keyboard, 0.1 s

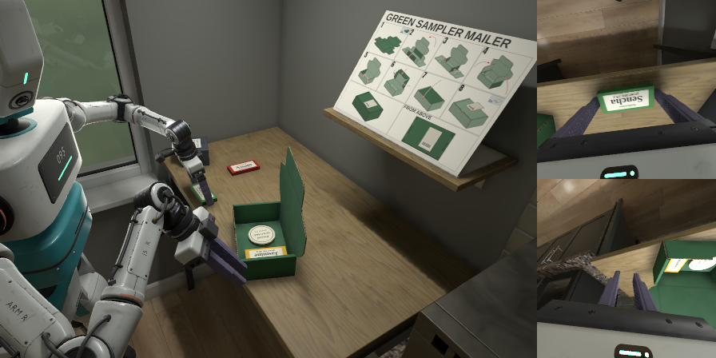R -53 630 551, 62 79 0, 1 0 100, 30. L -221 760 1038, 19 97 12, -52 0 86, 128. Base. Camera 775, 1 56 83, 100 -2 0

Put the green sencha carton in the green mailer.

L> x15
